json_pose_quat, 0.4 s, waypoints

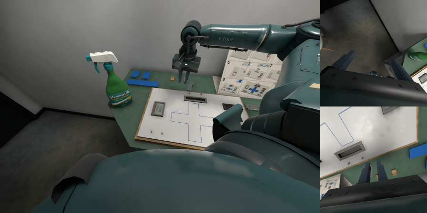R 420 -370 96, 6 -8 -99, 77 64 -1, 19. L 396 302 310, 46 7 -88, 14 -99 -1, 105. Base. Head -31 49. Camera 96 -40 419, 56 -34 -76, -52 -86 0
{"right": {"position": [0.420, -0.370, 0.096], "rotation": [0.044, 0.425, 0.904, -0.025], "gripper": 0.019}, "left": {"position": [0.396, 0.302, 0.310], "rotation": [0.020, -0.968, -0.066, -0.240], "gripper": 0.105}, "base": [0.000, 0.000, 0.000], "head": [-0.544, 0.863]}

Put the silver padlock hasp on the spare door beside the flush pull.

{"right": {"position": [0.435, -0.461, 0.076], "rotation": [0.010, 0.471, 0.882, -0.009]}, "left": {"position": [0.397, 0.301, 0.310]}}
